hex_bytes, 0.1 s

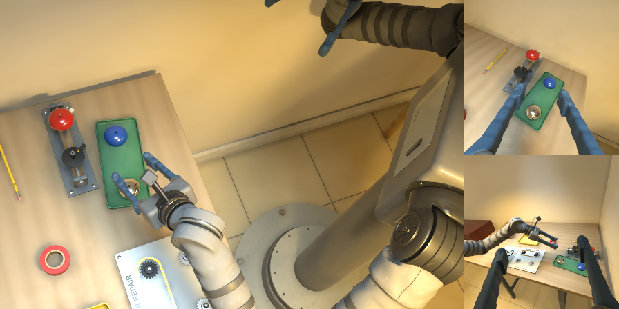R 277 924 676, -68 25 -69, -71 0 71, 124. L 1 1191 472, -47 58 67, 79 -7 61, 59. Camera 1369, 15 91 40, 99 -17 0

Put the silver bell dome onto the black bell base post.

80080080080080080000075F8048707EB80583585E
